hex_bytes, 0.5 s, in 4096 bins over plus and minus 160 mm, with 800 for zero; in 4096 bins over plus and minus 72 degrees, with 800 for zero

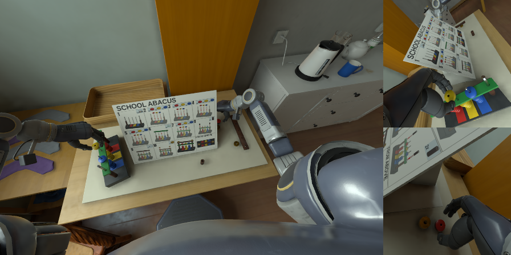R 155 639 470, 0 100 0, -87 0 50, 46, tips 15 16 124, 24 77 125, 7 77 125, -10 40 66, -21 39 59. L -382 506 239, 0 100 0, -84 1 -54, 22, tips 15 -28 124, 24 -65 126, 6 -64 125, -10 -42 56, -22 -42 51. Base. Head -11 57. Camera 688, 0 84 54, 100 0 0

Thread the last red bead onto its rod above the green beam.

80080080080080080085A800800800800800800800800800800800800800800800801805998800800800EC3800800800800800800800800800800800800800800800800800800800800
